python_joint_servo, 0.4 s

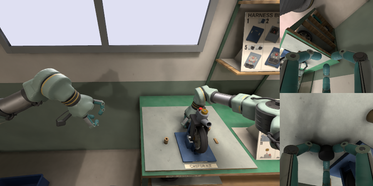R joints 85 31 -111 60 -96 82 -4, 593 -257 14, -9 13 -99, -99 -10 8, 35, tips 0 -25 133, 22 13 132, -22 13 133. L joints 72 57 -59 124 -129 105 110, 465 220 203, 27 -28 -92, 21 95 -23, 28, tips 0 22 133, 19 -11 133, -19 -11 132. Torso joints 423. Base. Camera 114 6 613, 80 5 -60, 6 -100 0
right.servo_j([1.489, 0.542, -1.933, 1.042, -1.669, 1.429, -0.078])
right.gripper.move(0.035)
right.move_thumb(0.000, -0.025, 0.133)
right.move_index(0.022, 0.013, 0.132)
right.move_middle(-0.022, 0.013, 0.133)
left.servo_j([1.259, 0.997, -1.032, 2.163, -2.259, 1.825, 1.922])
left.gripper.move(0.028)
left.move_thumb(0.000, 0.022, 0.133)
left.move_index(0.019, -0.011, 0.133)
left.move_middle(-0.019, -0.011, 0.132)
torso.move(0.423)
base.move(0.000, 0.000, 0.000)

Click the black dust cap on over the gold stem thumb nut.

right.gripper.move(0.018)
right.move_thumb(0.000, -0.020, 0.130)
right.move_index(0.015, 0.009, 0.129)
right.move_middle(-0.015, 0.009, 0.129)
left.move_thumb(0.000, 0.023, 0.132)
left.move_index(0.019, -0.011, 0.132)
left.move_middle(-0.019, -0.012, 0.132)
